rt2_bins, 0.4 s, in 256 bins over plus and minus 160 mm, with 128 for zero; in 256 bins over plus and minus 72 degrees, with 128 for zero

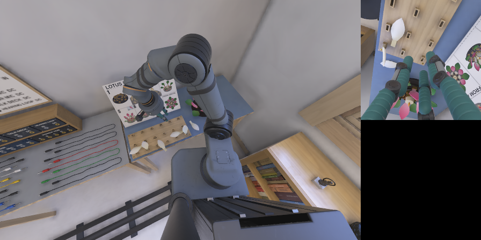R 367 231 155, 13 -24 -96, 12 97 -23, 28. Base. Head -4 61. Camera 5 164 759, 48 -3 -88, -7 -100 0

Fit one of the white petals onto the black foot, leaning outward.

0 74 197 116 129 141 124 208 128 128 128 128 128
